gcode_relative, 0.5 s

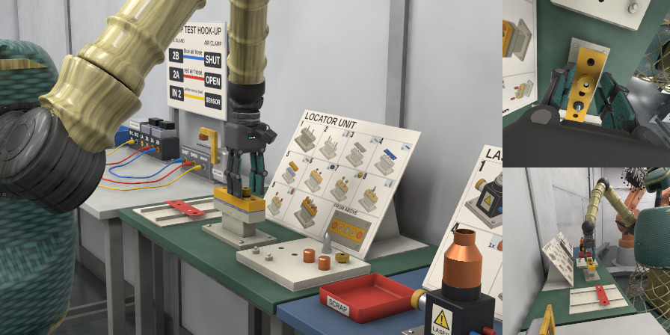R 651 1 127, -1 0 -100, -98 21 1, 44. Camera -411 -1201 520, 65 73 -21, 74 -67 0

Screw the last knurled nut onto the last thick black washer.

G91 G1 X0.9 Y-26.1 Z30.0 A0.0 B0.0 C17.1 S44.0
